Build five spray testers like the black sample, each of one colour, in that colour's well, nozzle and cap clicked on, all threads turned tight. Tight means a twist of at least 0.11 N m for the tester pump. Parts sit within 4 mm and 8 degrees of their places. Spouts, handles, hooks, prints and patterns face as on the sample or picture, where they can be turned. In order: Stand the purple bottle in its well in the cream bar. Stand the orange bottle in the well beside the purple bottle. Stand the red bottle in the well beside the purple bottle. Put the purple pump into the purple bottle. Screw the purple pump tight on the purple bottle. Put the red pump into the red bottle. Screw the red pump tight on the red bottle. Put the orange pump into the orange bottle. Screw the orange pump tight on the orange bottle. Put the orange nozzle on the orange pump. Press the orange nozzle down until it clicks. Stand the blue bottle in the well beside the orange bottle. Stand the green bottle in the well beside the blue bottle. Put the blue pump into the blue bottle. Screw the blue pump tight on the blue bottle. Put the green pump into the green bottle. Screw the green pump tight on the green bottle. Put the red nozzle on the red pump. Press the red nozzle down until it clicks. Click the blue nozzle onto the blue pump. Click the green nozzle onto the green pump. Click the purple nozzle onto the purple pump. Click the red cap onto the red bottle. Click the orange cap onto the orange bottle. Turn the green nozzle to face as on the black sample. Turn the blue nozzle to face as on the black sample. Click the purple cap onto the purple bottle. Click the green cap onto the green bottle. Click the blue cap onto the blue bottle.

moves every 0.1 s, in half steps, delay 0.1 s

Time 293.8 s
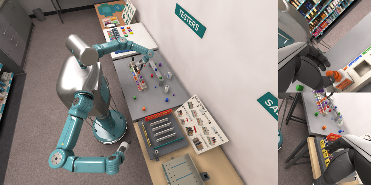C556 R473731292500600500543500590096t515488623i521606624m504606625e396688275 L496746491494600498595506532023t516472624i524434625m507434625e459684515

hold
Li499502500
Li499502500m499502500
Li499502500m499502500
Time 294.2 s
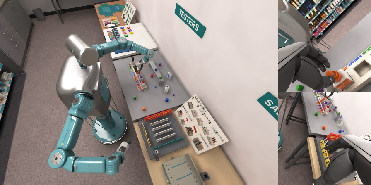C556 R473731292500600500543500590096t515488623i521606624m504606625e396688275 L496745491494600498595506532021t515472624i523437625m505436625e459684515

Li499502500m499502500
Li499502500m499502500
Li499502500m499502500
Li499502500m499502500
Li500502500m500502500
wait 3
L498498499
